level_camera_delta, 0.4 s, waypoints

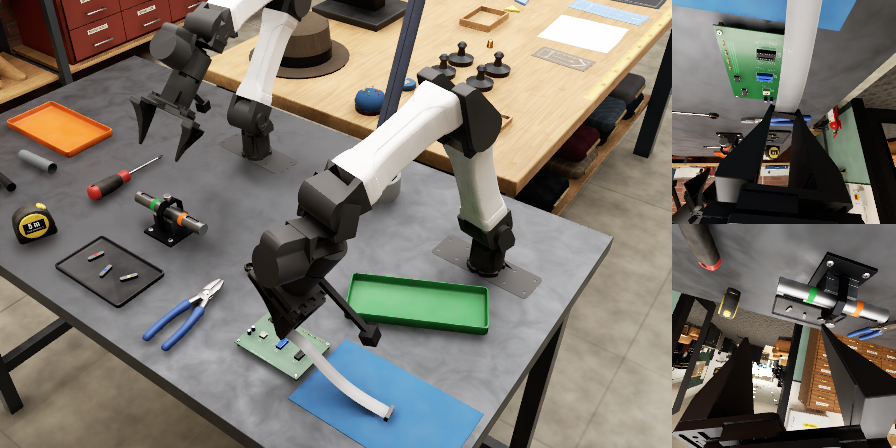R -343 710 1147, -44 72 -53, 90 34 -28, 75. L -72 761 714, -47 85 23, -60 -12 -79, 24. Camera 1704, 0 62 79, 100 0 0

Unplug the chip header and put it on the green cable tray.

L604388548502467495490
